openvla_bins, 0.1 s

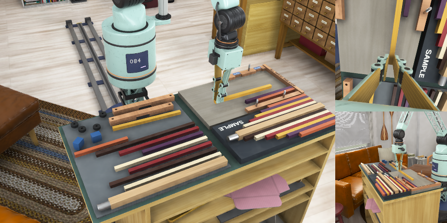R 214 -64 1457, -3 80 60, 44 55 -71, 14. Camera 927, 0 -79 -61

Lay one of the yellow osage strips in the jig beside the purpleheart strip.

145 124 133 128 128 128 12
